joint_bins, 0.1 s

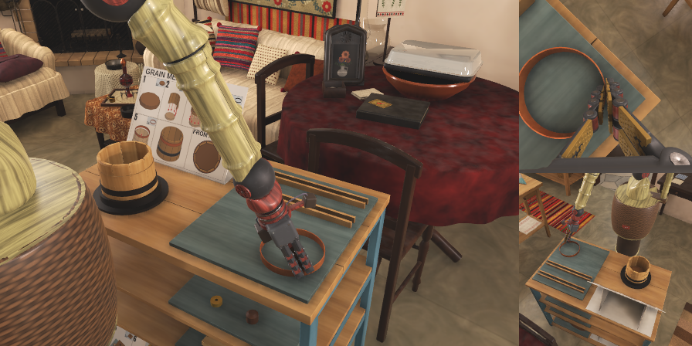R joints 44 12 87 58 -129 -1 -52, 448 -394 40, 29 -26 -92, -67 -74 0, 2. Torso joints 406. Base. Camera -274 -741 766, 72 46 -51, 53 -85 -1

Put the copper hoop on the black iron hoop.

128 127 126 131 128 128 128 0 128 128 128 128
